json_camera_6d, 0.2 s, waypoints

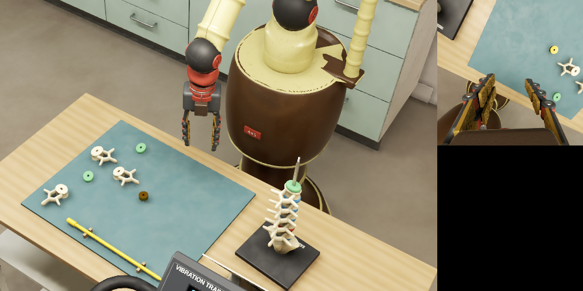R -47 -16 1704, -4 69 72, -100 -6 0, 56. Base. Camera 1417, 5 -70 -72
{"arm": {"position": [-0.047, -0.016, 1.704], "rotation": [-0.040, 0.719, -0.694, -0.998, -0.057, -0.002], "gripper": 0.056}, "base": [0.000, 0.000, 0.000]}

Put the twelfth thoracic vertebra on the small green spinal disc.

{"arm": {"position": [-0.140, -0.021, 1.747], "rotation": [0.282, 0.704, -0.652, -0.958, 0.170, -0.232], "gripper": 0.056}, "base": [0.001, 0.000, 0.000]}
